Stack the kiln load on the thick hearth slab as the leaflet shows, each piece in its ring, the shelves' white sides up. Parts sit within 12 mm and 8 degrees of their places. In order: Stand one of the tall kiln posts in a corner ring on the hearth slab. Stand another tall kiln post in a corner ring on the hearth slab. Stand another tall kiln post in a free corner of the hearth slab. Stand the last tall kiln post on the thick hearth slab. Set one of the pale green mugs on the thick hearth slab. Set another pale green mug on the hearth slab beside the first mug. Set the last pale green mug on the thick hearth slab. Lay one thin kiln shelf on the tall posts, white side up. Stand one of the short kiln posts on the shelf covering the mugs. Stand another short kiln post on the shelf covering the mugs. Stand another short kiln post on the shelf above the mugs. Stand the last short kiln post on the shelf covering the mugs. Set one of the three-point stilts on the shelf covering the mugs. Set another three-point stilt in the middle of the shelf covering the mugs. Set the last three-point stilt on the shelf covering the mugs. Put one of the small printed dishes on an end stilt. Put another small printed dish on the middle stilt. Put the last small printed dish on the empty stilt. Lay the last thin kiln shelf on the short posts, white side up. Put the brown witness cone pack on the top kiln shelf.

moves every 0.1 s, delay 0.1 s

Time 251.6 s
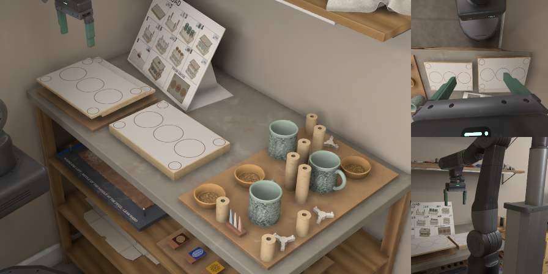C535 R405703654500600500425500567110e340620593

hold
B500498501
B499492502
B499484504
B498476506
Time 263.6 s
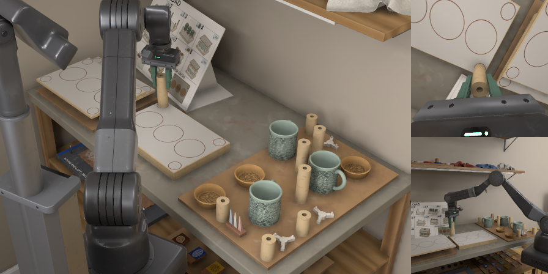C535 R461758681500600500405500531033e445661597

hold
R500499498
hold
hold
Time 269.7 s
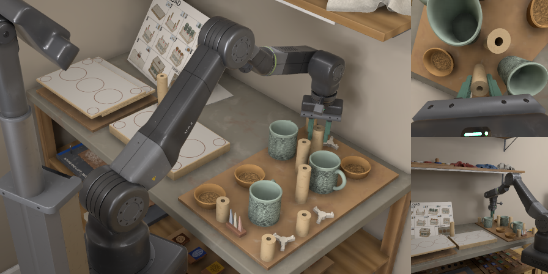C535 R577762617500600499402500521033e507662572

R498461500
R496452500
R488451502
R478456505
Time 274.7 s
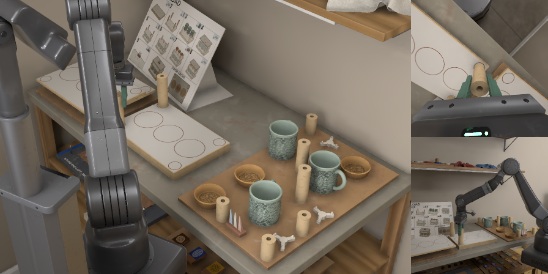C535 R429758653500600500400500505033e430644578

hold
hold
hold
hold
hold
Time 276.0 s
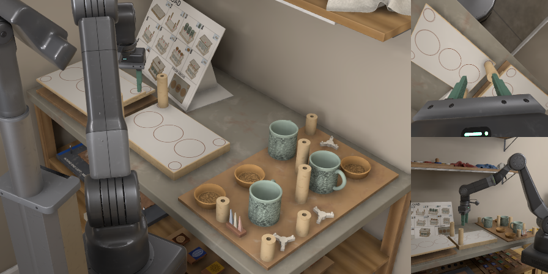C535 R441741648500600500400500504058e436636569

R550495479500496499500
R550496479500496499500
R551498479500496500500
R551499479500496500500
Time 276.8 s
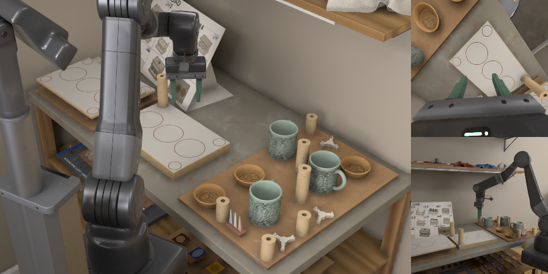C535 R485739631500600500400500492058e454631559

R550501479500496499500
R550501479500495499500
R550501479500495500500
R550500480500496500500
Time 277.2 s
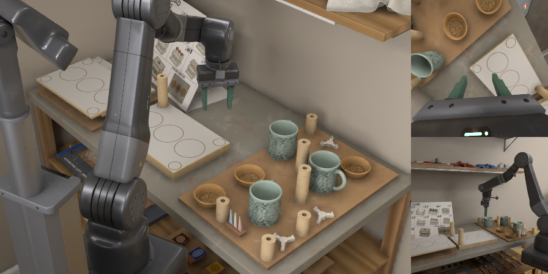C535 R507740622500600500401500485058e463631557

R550501480499496499500
R549501479499496499500
R549501480500496499500
R549502479500496499500
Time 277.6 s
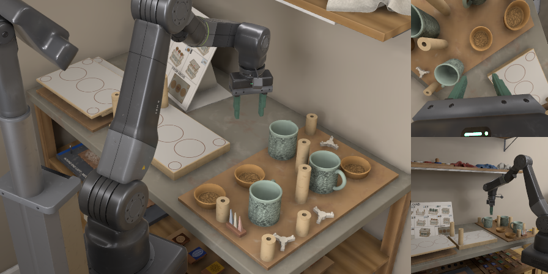C535 R529741614500600500402499478058e473633557

R550503479500496500500
R549504480500496500500
R548505481500496499500
R544507482500497499500
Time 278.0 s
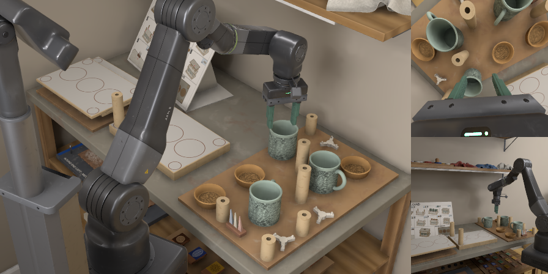C535 R551743605499600500404499472058e485638557

R533509486500498499500
R521509491500498499500
R509505496
hold
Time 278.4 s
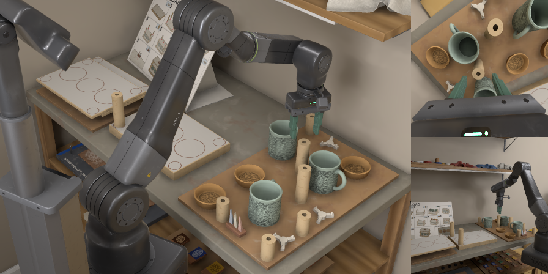C535 R564746600500600500405500469058e494643558

hold
hold
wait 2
R498499500
hold
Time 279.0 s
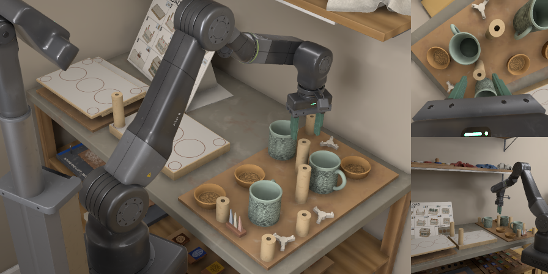C535 R564747600500600500405500469058e495643558

R498499500
hold
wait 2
R499509499
R499520500
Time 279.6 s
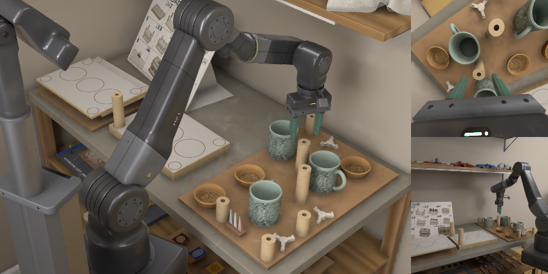C535 R564747600500600500405500469058e495643558

R499529500
R499531500501500500500
R499524499
R499515499
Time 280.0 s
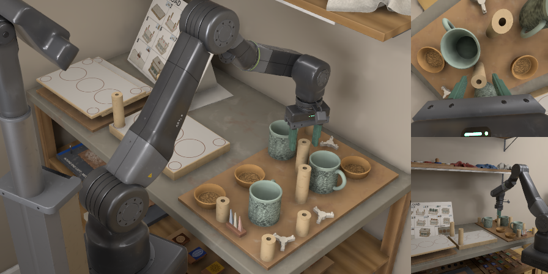C535 R564758600500600500405500469058e498647561

R499506500500500500500
hold
hold
R499499499500500500460
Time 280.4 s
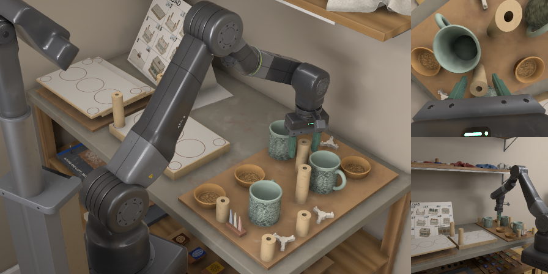C535 R564762600500600500405500469058e500649562

R499499499500500500460
R499499499500500500460
R498499500500500500460
R498500500500500500466
hold
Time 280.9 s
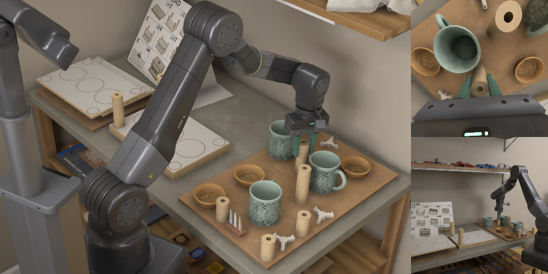C535 R564762600499600500405500469033e500649562

R499498499
R499488500
R498475500500501500500
R495461501
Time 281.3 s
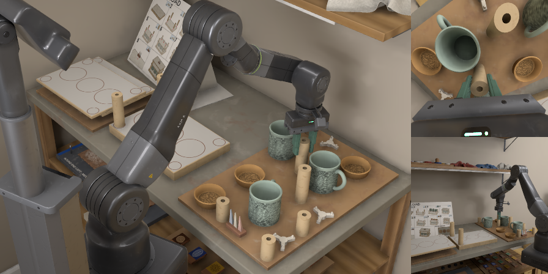C535 R564759600499600500405499469033e499648562

R491453503500501499500
R484451508500502500500
R475456513500502500500
R465469518500502500500
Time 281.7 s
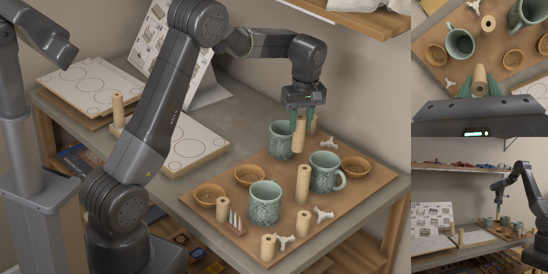C535 R559740603500600500404500472033e492641557

R457482521500502500500
R454496524500502500500
R453505524
R454512523500502500500
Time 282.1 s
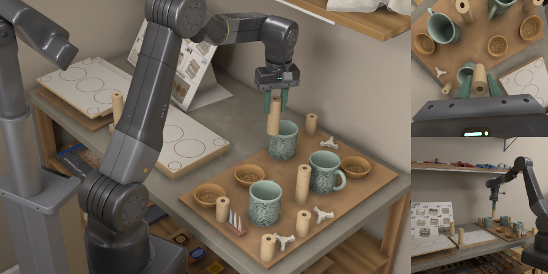C535 R541735613500600500403500474033e480636556

R455515522
R455517522501502501500
R456518522501502501500
R458520521500502500500
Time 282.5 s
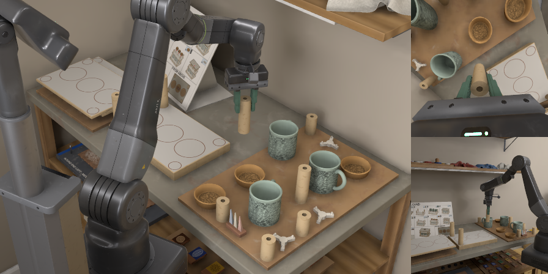C535 R521742623500600500403500477033e472635560

R462520519
R472518513500501500500
R483515508
R493509503
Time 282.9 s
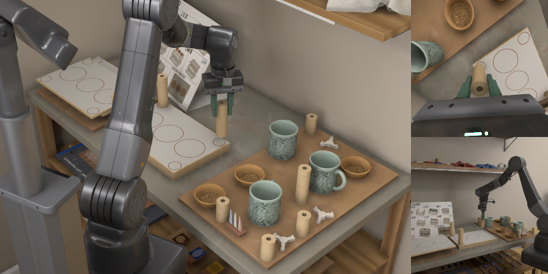C535 R507750630500600500402500479033e467637566

R498502500
hold
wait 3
R501499498
hold
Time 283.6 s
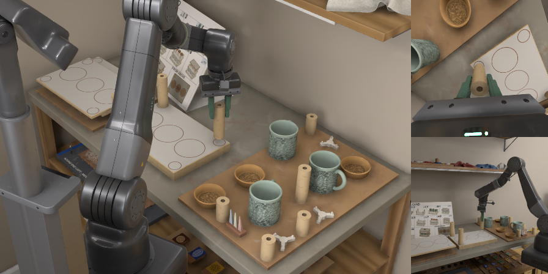C535 R506752631500600500402500479033e466638568

hold
hold
R500505500
R500511500
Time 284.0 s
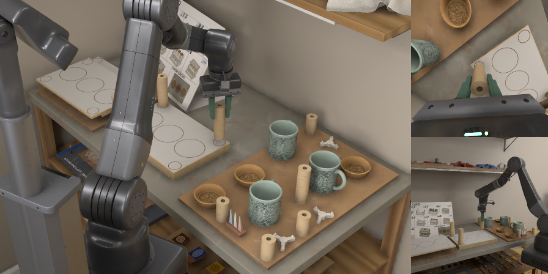C535 R506752630500600500402500479033e466638568

R500512500500501501500
R500509499500501501514
R500504499501500500500
R500501499
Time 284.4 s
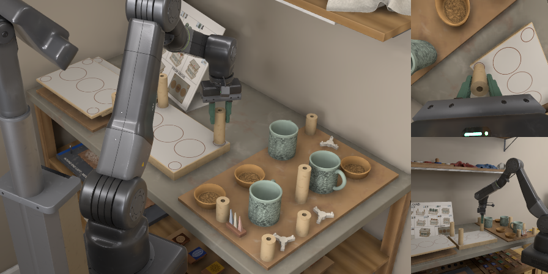C535 R507757631499600500402499480033e468640571

hold
hold
hold
R499489499
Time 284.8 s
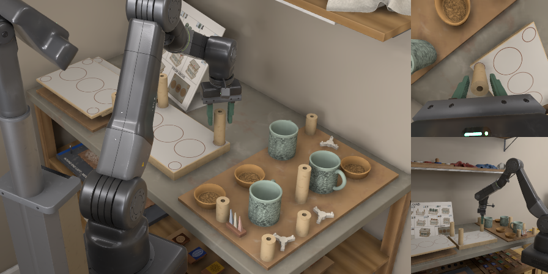C535 R507758631499600501402500480047e468640571

R499477499
R501468497
R504466494500500500511
R514472484
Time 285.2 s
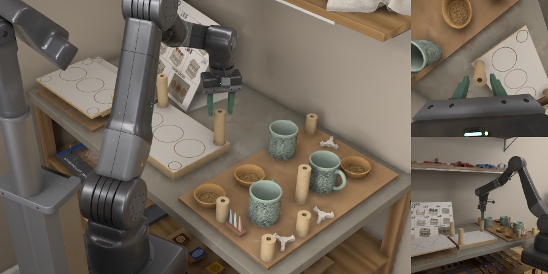C535 R507747630500600501402500480047e466637567

R523480474500501500500
R530488466499502500500
R533493462499503500500
R535498461500503500500
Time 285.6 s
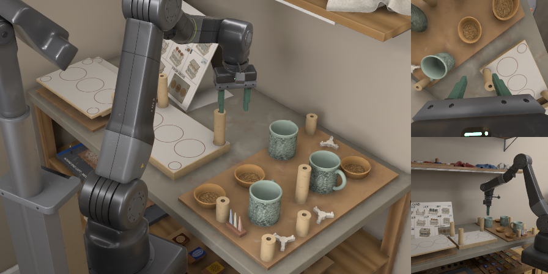C535 R518740619499600500402499482058e468633558

R535499461500503499500
R534500460500503499500
R534501460500503500500
R534502461499503500500
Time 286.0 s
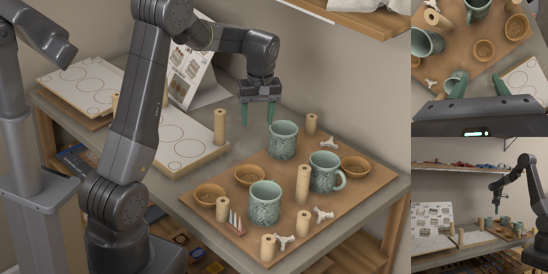C535 R533740602500600501401500486058e474631551

R534503461499503499500
R534503462500503499500
R534504462500503500500
R533507463499503500500
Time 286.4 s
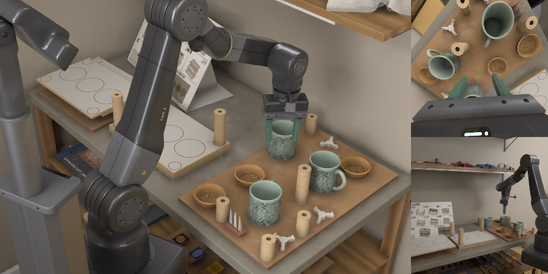C535 R549741585500600501400500491058e481632546

R530508466499503499500
R521510474500502499500
R512510484
R505506493
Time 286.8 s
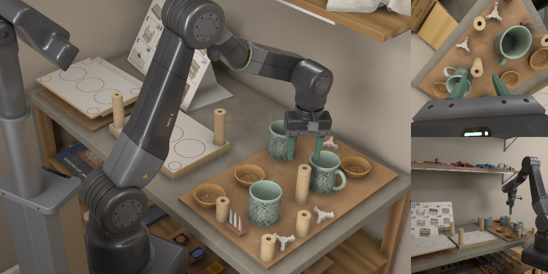C535 R560746572500600500400500494058e489634543

hold
hold
R498499499500501500500
hold
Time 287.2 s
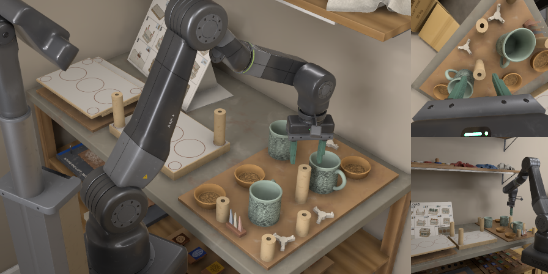C535 R561747571500600500400500494058e491635543

R499501500
R499509500
R498518500
R498527500
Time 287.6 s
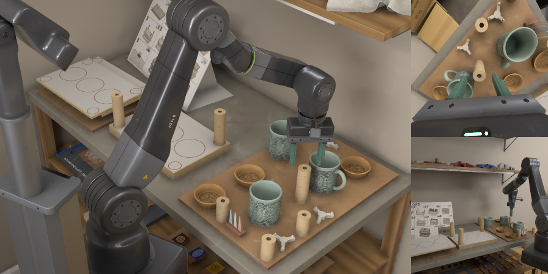C535 R561750571500600500400500495058e492635543

R499530500500500499500
R499525499
R498515499
R499506500
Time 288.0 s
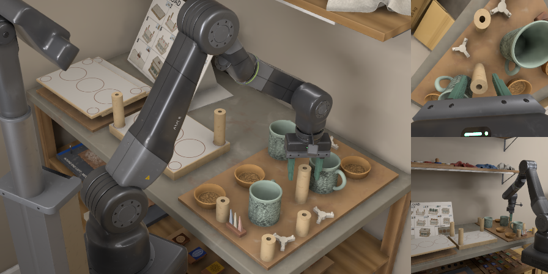C535 R561761571500600500400500495058e497639547

R499501500
hold
R498499499500500500460
R498499499500500500460
R499499499500500500460
hold
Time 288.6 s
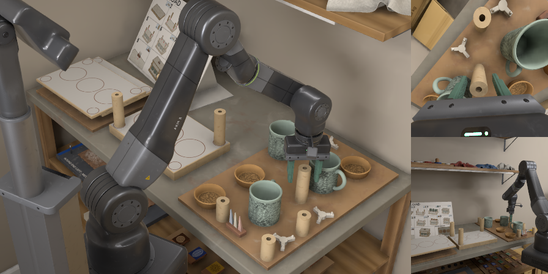C535 R561762571500600500400500495058e498640548

R499499500500500500460
R498499500500500500466
R498497500
R498487500
R498475500
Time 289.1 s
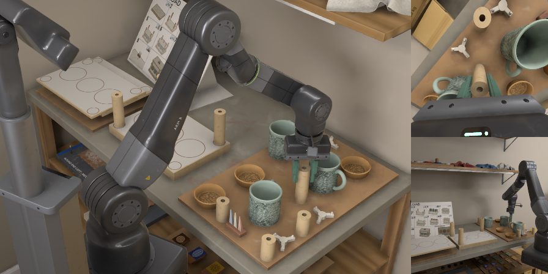C535 R561762571500600500400500495033e498640548

R494462501
R488454503
R478453507
R469459511
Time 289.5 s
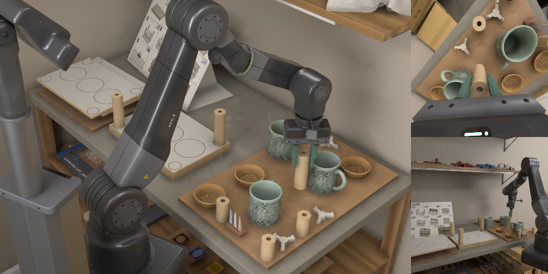C535 R559748572500600500400500495033e490634543

R460470514
R453480515500501500500
R450490516
R449497517500502500500
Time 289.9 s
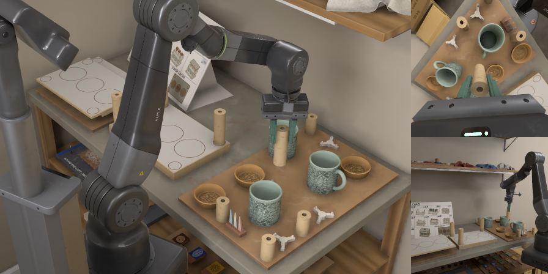C535 R543734578501600500400501496033e474627538

R450504517500502501500
R450507517500502501500
R451510517501502500500
R451511517501502500500
